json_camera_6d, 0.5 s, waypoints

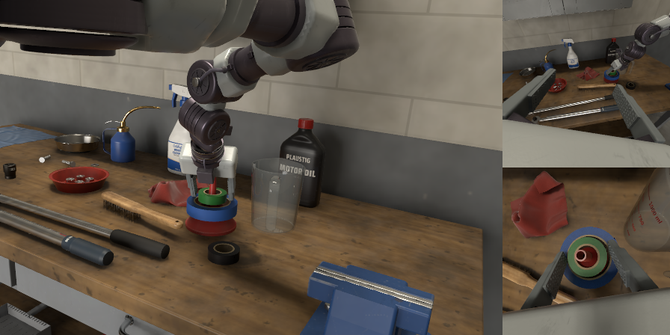R -85 57 936, 0 63 78, 99 10 -8, 73. L -454 -152 616, 55 2 84, 71 53 -47, 104. Camera 394, 7 -96 -28
{"right": {"position": [-0.085, 0.057, 0.936], "rotation": [0.123, -0.770, 0.626, 0.992, 0.097, -0.075], "gripper": 0.073}, "left": {"position": [-0.454, -0.152, 0.616], "rotation": [0.450, -0.850, -0.274, 0.708, 0.526, -0.472], "gripper": 0.104}}

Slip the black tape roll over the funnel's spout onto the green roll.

{"right": {"position": [-0.081, 0.041, 0.911], "rotation": [0.124, -0.780, 0.614, 0.992, 0.097, -0.077], "gripper": 0.074}, "left": {"position": [-0.454, -0.152, 0.616], "rotation": [0.449, -0.850, -0.275, 0.708, 0.526, -0.472], "gripper": 0.104}}
